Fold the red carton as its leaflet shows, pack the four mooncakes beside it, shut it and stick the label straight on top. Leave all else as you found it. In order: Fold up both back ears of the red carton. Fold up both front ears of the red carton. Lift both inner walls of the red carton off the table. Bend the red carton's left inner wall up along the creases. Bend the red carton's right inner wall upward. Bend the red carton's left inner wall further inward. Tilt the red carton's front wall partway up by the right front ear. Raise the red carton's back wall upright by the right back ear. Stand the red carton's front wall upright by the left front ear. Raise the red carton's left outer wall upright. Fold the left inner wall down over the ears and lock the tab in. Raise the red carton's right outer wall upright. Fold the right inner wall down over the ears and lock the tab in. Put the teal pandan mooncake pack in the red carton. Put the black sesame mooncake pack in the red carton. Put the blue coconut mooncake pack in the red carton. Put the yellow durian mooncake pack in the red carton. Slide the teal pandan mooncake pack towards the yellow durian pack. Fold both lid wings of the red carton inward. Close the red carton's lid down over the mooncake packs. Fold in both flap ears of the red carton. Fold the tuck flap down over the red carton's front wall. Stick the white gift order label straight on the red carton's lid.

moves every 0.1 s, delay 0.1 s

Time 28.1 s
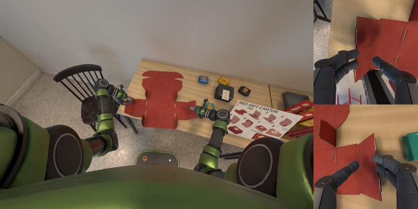C564 R569705344488579560598520493026t500479645i512520646m488524647e551655235 L444706355521598499597479493025t500522646i512480646m488480646e438652275

Rm500478493 Lm500508498
hold
Li500506499m500506499
R497506497m500485496 L500504498i500505500
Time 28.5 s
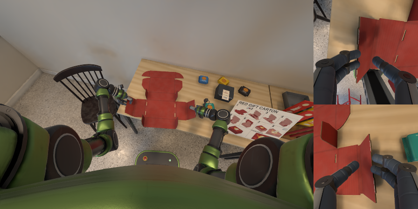C564 R569704345488579561598521493022t500479645i512520646m488515644e551655235 L444706355522598498597478493022t500522646i512482645m488482645e438652275

R507511496m500489497 L491508499i500504500m500504500
R516516495499500501500m500493499 L482513500500500500500i500503500
R520522494m500496500 L478518500i500502500m500503500
R519523496m500499501 L480521500i500501500m500502500
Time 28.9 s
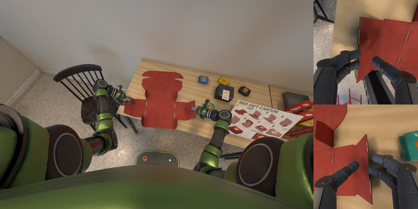C564 R573707344487579560597521493019t500479645i512520646m488509643e552655236 L440709355522598498597478493021t500522646i512483646m488483646e437651275

R513525497m500505502 L486525499i500498501m500498501
R505526498499500500500m500511503 L494525499i500496501m500495501
R495519499498499501500m500512503 L504519498i500496501m500495501
R487507501496499501500 L513507498500500499500
